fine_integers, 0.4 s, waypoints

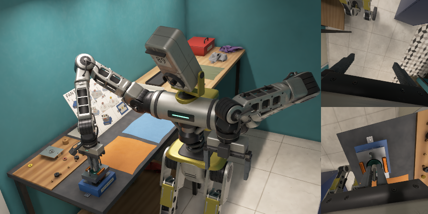R 301 -340 102, 0 0 -100, 0 -100 0, 15. L 364 270 335, 0 0 -100, 0 100 0, 110. Base. Camera 1102 480 970, -76 -44 -47, -47 88 -7
30121,-33955,10236,31412,-17,11,1459,36397,26972,33514,-10,31402,-2,11000,0,0,0

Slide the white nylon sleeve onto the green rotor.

30120,-33956,10136,31412,-101,13,2959,36381,26963,33516,-9,31405,-2,11000,-14,0,0
